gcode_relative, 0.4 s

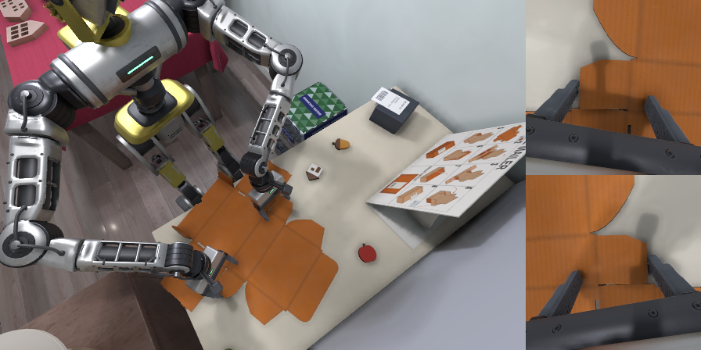R 549 -230 18, 38 11 -92, 27 -96 -1, 91. L 518 35 18, 40 -2 -92, -3 -100 1, 91. Base. Camera 680 -145 800, -32 27 -91, 74 68 -5

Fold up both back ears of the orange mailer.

T1 G91 G1 X5.1 Y3.6 Z5.6 A6.5 B-6.4 C-9.0 S89.6
T2 G91 G1 X5.2 Y-1.8 Z5.4 A-4.6 B-8.1 C8.7 S89.4
